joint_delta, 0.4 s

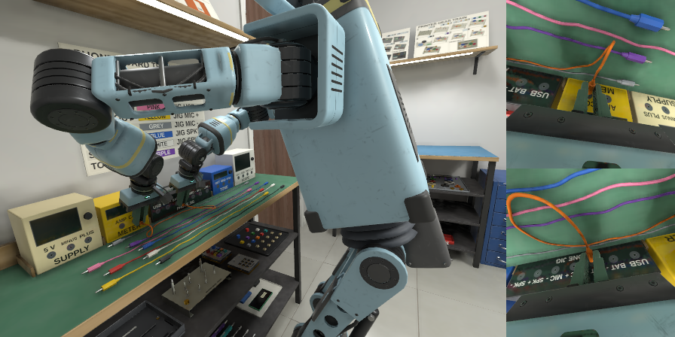R joints 103 -13 -117 65 -112 62 -90, 535 118 848, 44 0 -90, -1 100 0, 10. L joints 109 50 -121 104 54 -48 72, 535 287 847, 43 -1 -90, 1 100 -1, 10. Torso joints 467. Base. Camera -157 659 1143, 54 -81 -22, -84 -54 -6

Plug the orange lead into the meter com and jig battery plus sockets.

R494494502471507495478490 L496489503476512506488490
